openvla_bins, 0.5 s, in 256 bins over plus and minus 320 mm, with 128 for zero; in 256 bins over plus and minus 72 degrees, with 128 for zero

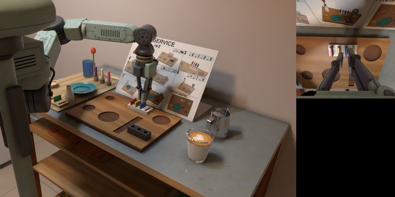R -22 -9 1096, -5 90 43, 82 29 -50, 13. Base. Camera 546, 6 -90 -43

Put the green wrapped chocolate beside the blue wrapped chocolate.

89 106 123 128 129 128 34 128 128 128
